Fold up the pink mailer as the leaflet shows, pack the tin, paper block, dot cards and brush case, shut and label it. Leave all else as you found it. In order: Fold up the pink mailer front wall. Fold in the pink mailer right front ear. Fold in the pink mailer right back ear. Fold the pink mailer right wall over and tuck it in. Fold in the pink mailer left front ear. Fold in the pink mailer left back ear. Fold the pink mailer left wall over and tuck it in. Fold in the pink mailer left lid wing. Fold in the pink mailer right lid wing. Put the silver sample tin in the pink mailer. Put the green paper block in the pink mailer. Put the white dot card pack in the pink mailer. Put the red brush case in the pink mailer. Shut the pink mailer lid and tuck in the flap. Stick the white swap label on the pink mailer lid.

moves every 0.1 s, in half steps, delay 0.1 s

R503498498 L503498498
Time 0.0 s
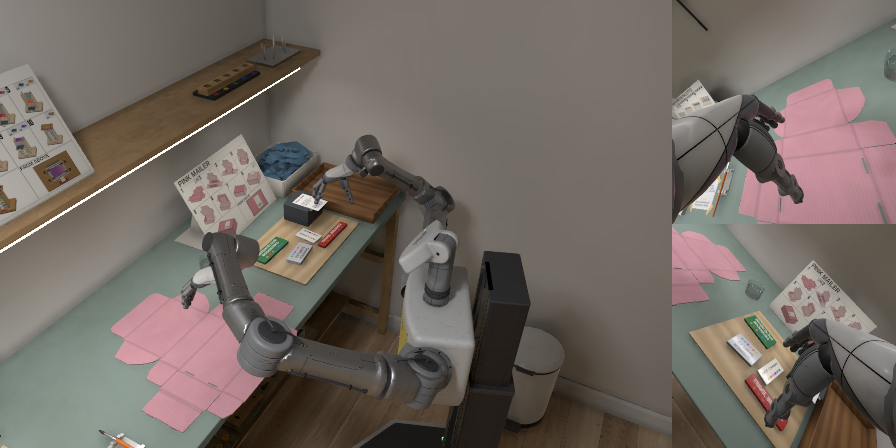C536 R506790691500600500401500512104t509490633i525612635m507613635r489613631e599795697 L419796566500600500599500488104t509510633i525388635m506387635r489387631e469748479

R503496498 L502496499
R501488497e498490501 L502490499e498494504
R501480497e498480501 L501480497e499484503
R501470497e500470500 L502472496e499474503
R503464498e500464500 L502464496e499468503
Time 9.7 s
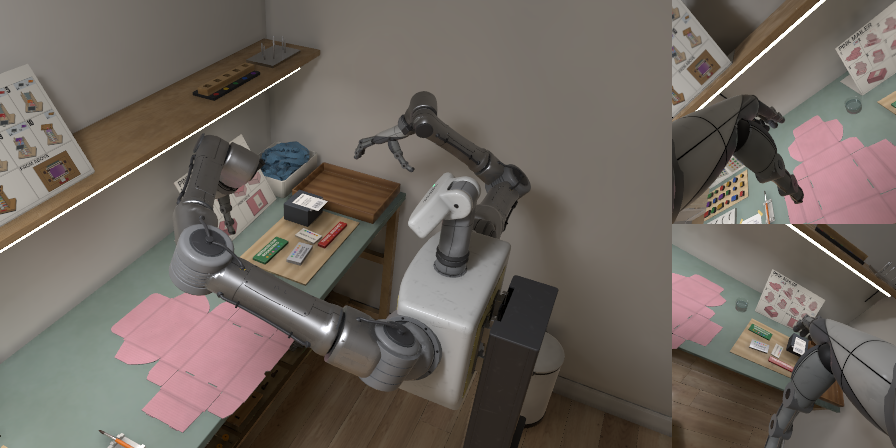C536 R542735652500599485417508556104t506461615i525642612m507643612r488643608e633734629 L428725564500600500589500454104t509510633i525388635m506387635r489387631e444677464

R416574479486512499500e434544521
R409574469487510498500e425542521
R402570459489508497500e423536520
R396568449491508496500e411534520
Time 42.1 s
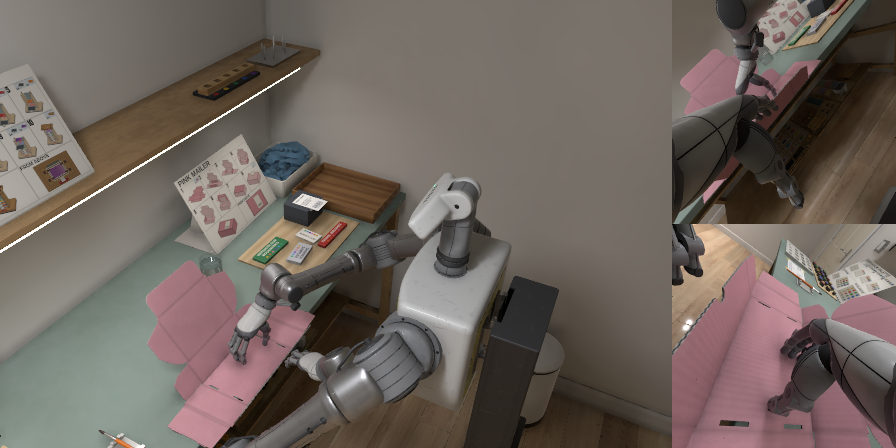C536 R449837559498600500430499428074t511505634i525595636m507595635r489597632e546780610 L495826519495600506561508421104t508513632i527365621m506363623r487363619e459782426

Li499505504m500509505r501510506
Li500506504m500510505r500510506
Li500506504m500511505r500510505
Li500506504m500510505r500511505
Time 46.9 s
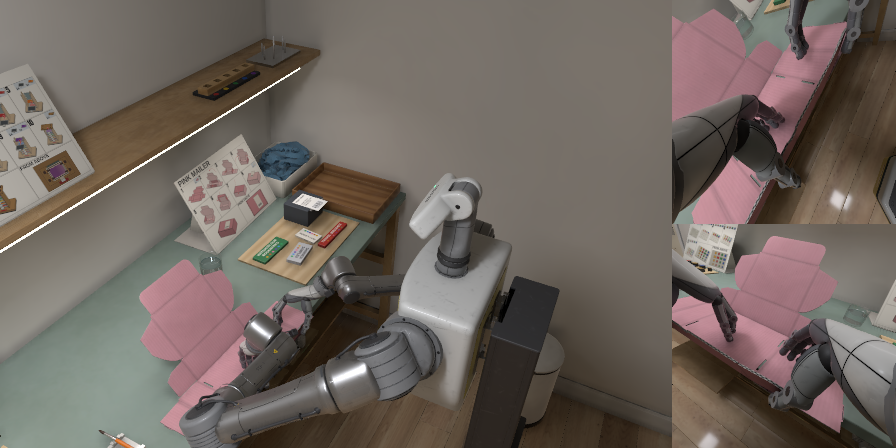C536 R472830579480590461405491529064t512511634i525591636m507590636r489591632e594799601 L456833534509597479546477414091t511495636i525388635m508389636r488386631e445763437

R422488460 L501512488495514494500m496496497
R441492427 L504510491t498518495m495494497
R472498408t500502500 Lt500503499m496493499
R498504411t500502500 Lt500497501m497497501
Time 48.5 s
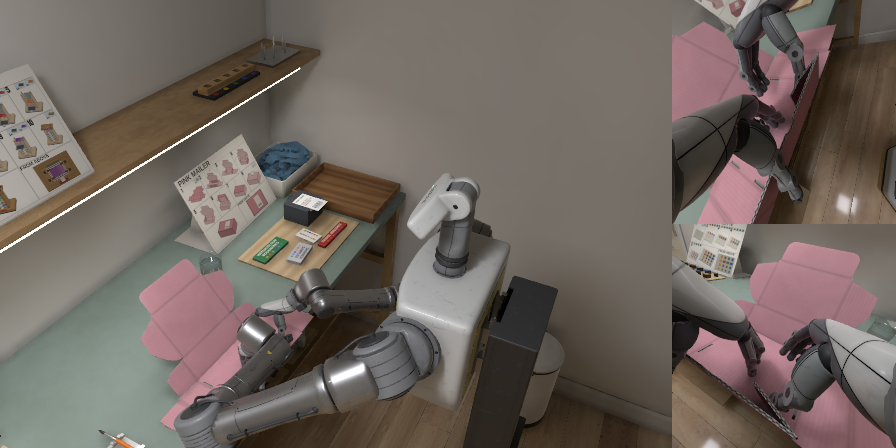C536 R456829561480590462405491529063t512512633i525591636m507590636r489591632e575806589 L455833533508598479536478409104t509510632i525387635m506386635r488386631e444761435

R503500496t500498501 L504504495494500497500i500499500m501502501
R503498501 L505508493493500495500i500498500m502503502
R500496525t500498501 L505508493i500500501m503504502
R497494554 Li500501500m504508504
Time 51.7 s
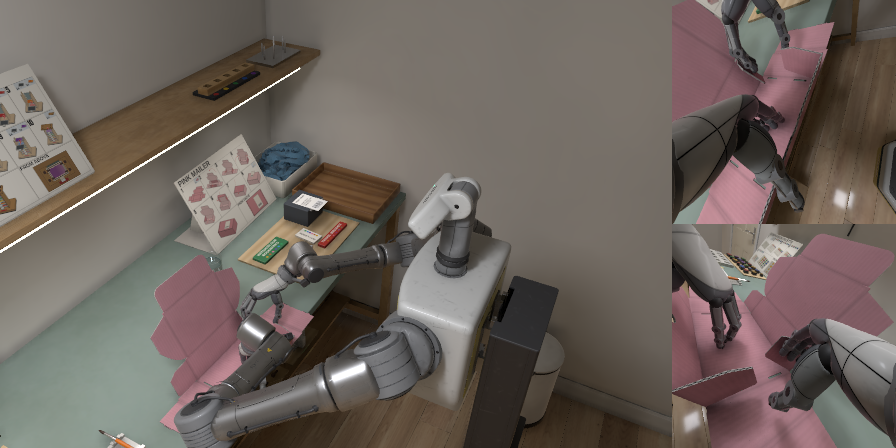C536 R453828579491596474404485477062t512511634i525589636m506590636r489591632e567784615 L456833533509597477535475410104t508518630i525388635m506390635r488386631e443760436

R483514468509472509500 Lm500494501
R492508480505480506500m500501499 Lt500501500m501495501
R498502492505492504500
R506498511502502504500 Lt500499501
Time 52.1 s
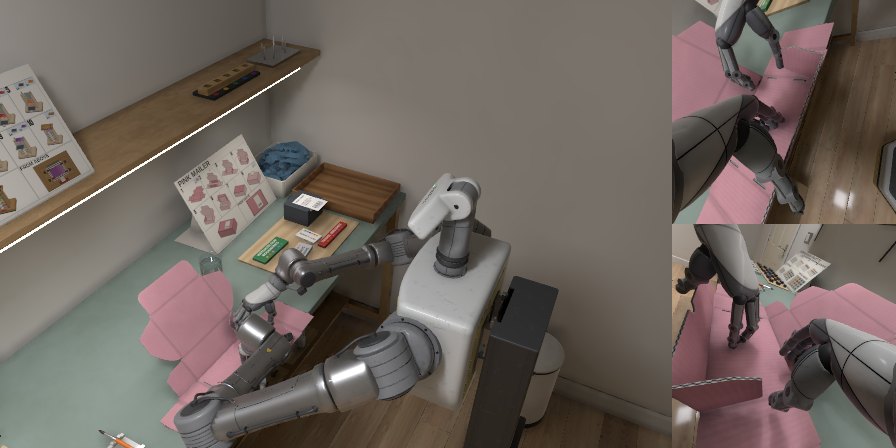C536 R449830573489597479411481458063t512511634i525590636m507590635r489590631e561782615 L455833533509597477535475410104t508520629i525388635m506390635r488386631e443760436

R523488544500512504500 Lm500494500
R542480571500520504500m500500501r500501500 Lm500493500
R560478568500526509500 Lt500496501m499493500
R574482549502530512500 Lt501494502
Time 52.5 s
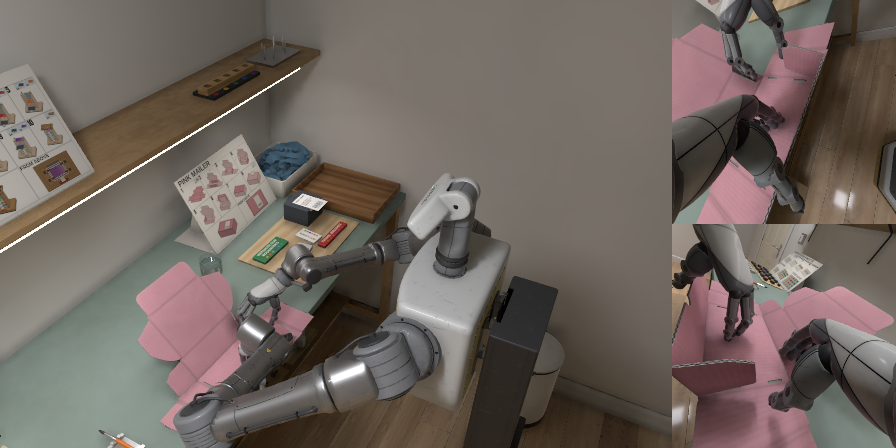C536 R452828580485597481409479464063t512511634i525590636m506591635r489591632e568782618 L455833533509597477535475410104t508519630i525388635m507390635r488386631e443760436

R588488526503532514500 Lm499492500
R594492511504534516500
R591498506504532520500 Lt500499500m499491499
R585502507506530524500 Lm500491499
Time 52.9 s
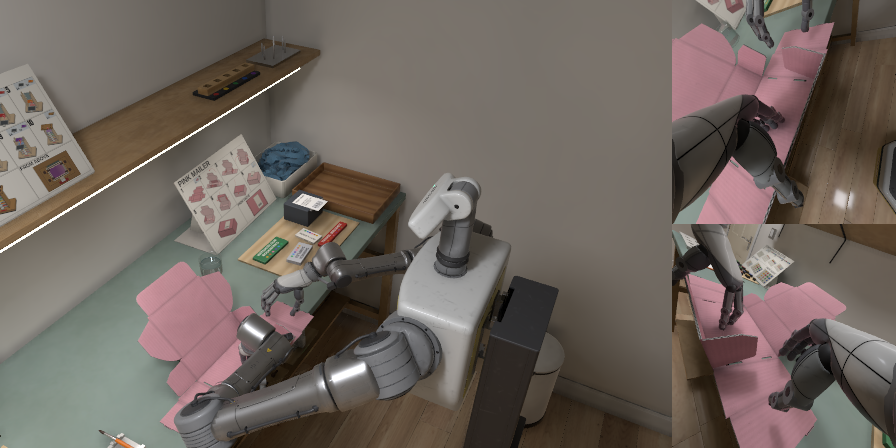C536 R469825588472595487406470484063t512511634i525590636m506591636r489591631e593789612 L456833533509597477535475410104t508514631i525388635m506389635r488386631e443760436

R579508508507528526500
R572512507508526528500 Lm501492500
R565516507507526530500 Lm501493500
R555518505507522526500
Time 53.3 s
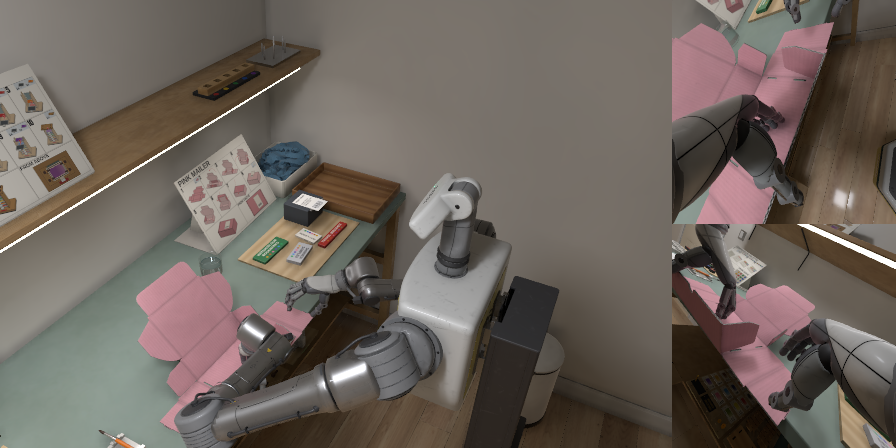C536 R484826591453588498412453501063t512511634i525590636m506591636r489591631e617800591 L456833533509597477535475410104t508513631i525388635m506389635r488386631e443760436

R533514503506514515500 Lm501494500
R512506501
Lm500495501
Lm500496501
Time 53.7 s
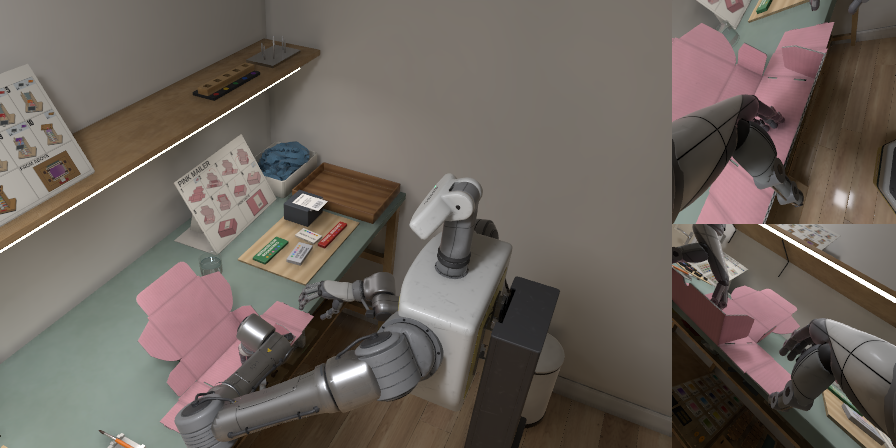C536 R491828592443582506419442508063t512511634i525590636m506591636r489591631e626805574 L455833533509597477535475410104t508513631i525388635m507389634r488386631e443760436

hold
Rt499496500i500504500m500504500r500504500 Lm499495501
Rt498490500i500510500m500510500r500510500 Lm499494500
Lm499493500
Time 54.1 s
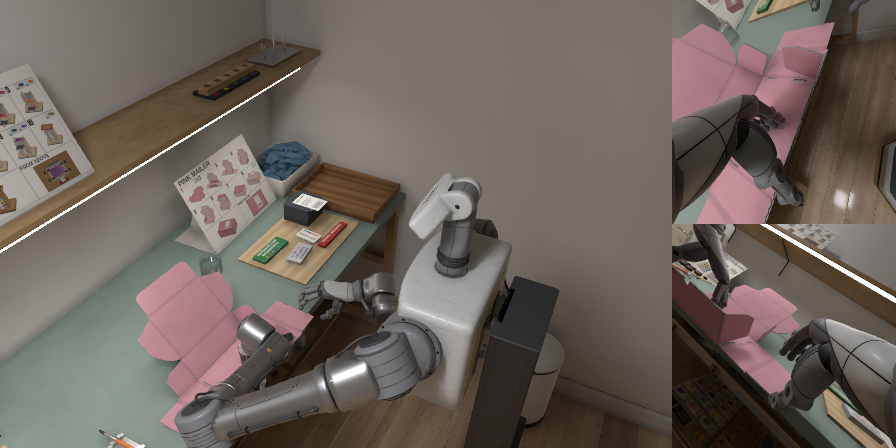C536 R491828592443582506418443508065t512510634i525591636m506592636r489592632e626805574 L455833533509597477535475410104t508514631i525388635m507390635r488386631e443760436

Lm499492500
hold
Lm500491499
Lm501490499
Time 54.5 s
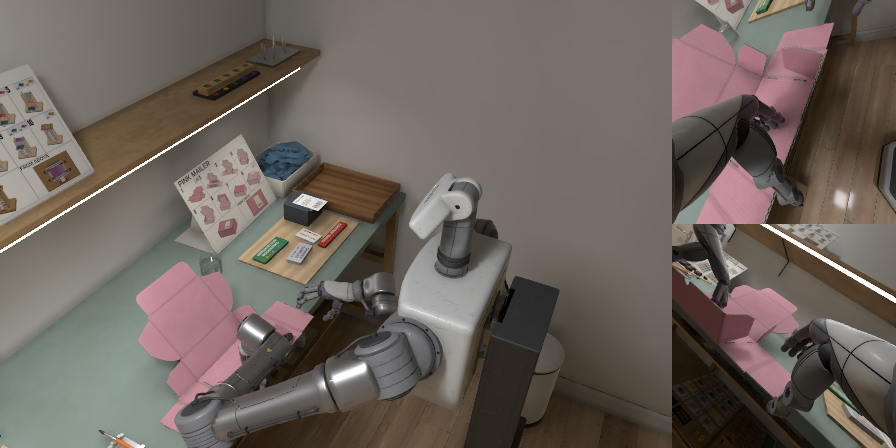C536 R491828592443582506418443508083t511501634i525600636m507601636r489601632e626805574 L456833533509597477535475410104t508514631i525388635m506390635r488386631e443760436

hold
hold
hold
R527518483501504515500
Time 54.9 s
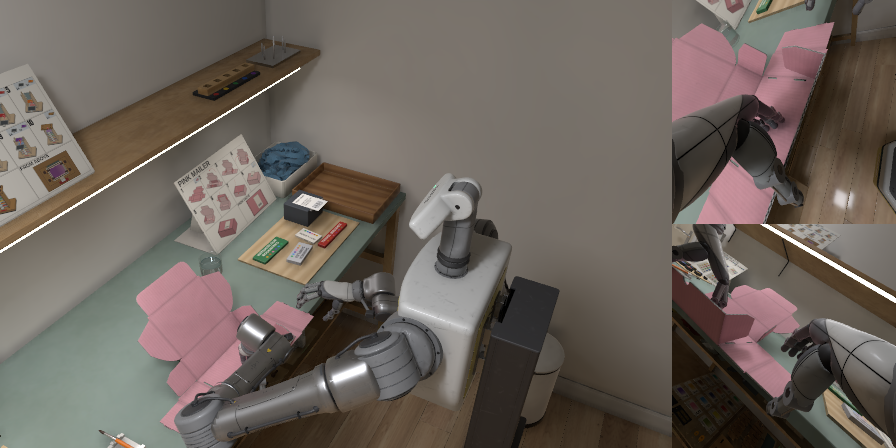C536 R491828592443582506418443508083t510501634i525600636m507601636r489601631e626805574 L455833533509597477535475410104t508514631i525388635m507389635r488386631e443760436

R553538468504510529500
R563550460508512537500 Lm500491499
R551552464508512537500 Lm499491499
R536556474506512537500 Lm499492500
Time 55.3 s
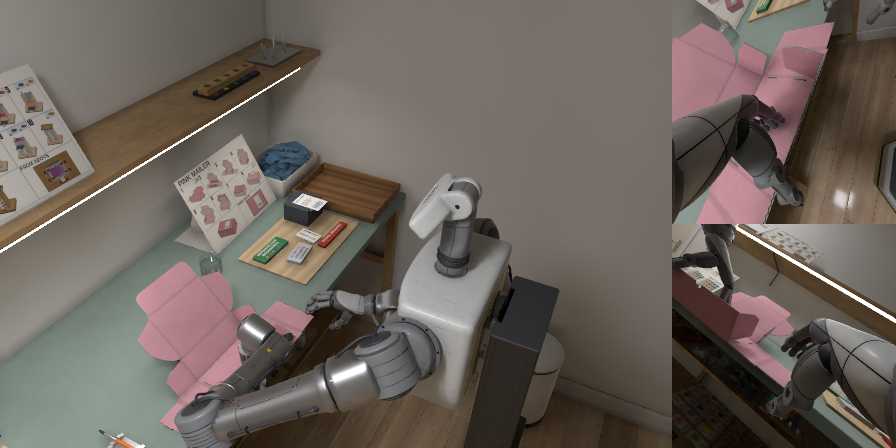C536 R499833588431571511429430510083t510501634i525600636m507601636r489601631e633806555 L456833532509597477535475410104t508514631i525388635m507388634r488386631e443760436

R523560483506514537500 Lm499494500
R510566493508514537500 Lm499496501
R500574496510512536500 Lm500497501
R488576499511512535500
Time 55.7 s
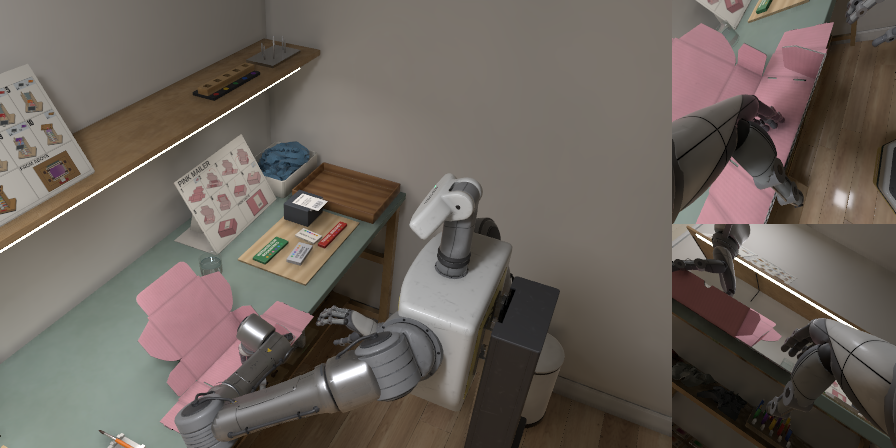C536 R504844584416550521451413512083t510501634i525600636m507601636r489601631e630808538 L456833533509597477535475410104t508514631i525388635m506389634r488386631e443760436

R480570504510512531500 Lm500497501
R467550511507510526500
R455528517505506518500
R444512527502504508500 Lm500496501
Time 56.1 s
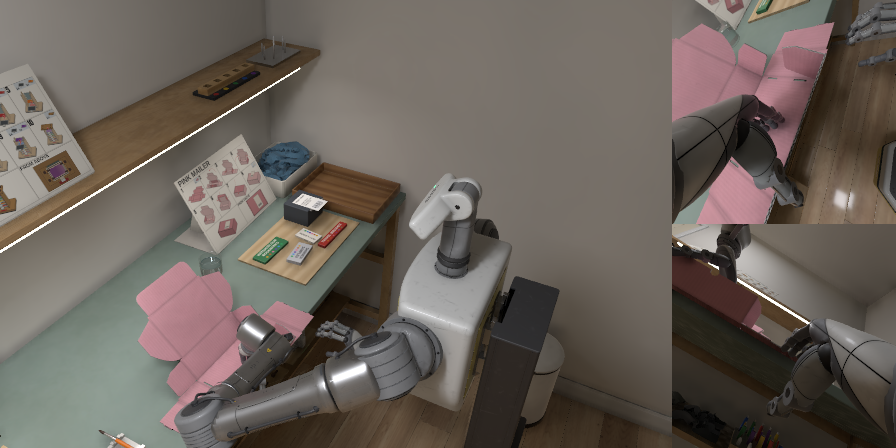C536 R500857585409528531474404509083t510501634i525600636m507601636r489601631e612814540 L455833533509597477535475410104t508514631i525388635m506390635r488386631e443760436

R441502533
R459484526
R484466513
R502452512500498500500m500500499
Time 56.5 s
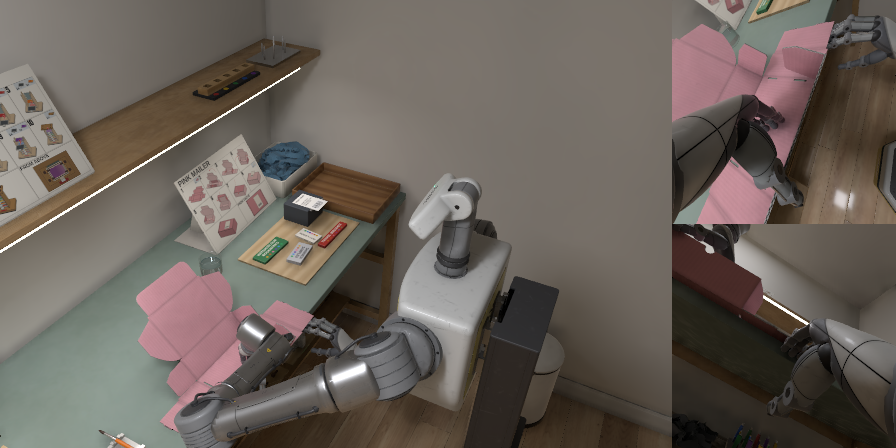C536 R489857591408524532478403508083t510501634i525600636m507601636r489601631e600816545 L455833533509597477535476410104t508514631i525388635m507390635r488386631e443760436

R505444518500496500500
R501436520500492496500m500501499 L500510496495508498500m500497500
R499426514498488492500m500502500 L496510493495518498500m500495500
R492412497497484490500m500504500 L490510489495528496500m500493500
